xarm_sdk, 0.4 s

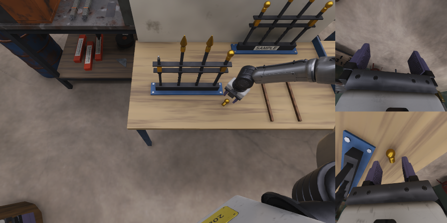R 368 -506 78, -1 0 -100, -97 -24 1, 50. L 304 461 238, 0 0 -100, 0 -100 0, 94. Base. Head -30 69. Camera 209 -28 814, 32 -18 -93, -50 -87 0
right.set_servo_cartesian([367.9, -505.7, 78.2, 179.6, 0.1, -75.9])
right.set_gripper_position(448)
left.set_servo_cartesian([303.7, 460.8, 237.8, 180.0, 0.0, 0.0])
left.set_gripper_position(850)
base.move(0.0, 0.0, 0.0)
head.move(-29.9, 68.5)

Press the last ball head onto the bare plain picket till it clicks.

right.set_servo_cartesian([367.9, -505.2, 26.8, 179.9, -0.1, -76.6])
right.set_gripper_position(87)
left.set_servo_cartesian([303.8, 461.1, 237.8, 180.0, 0.0, 0.0])
base.move(0.1, -0.1, 0.0)
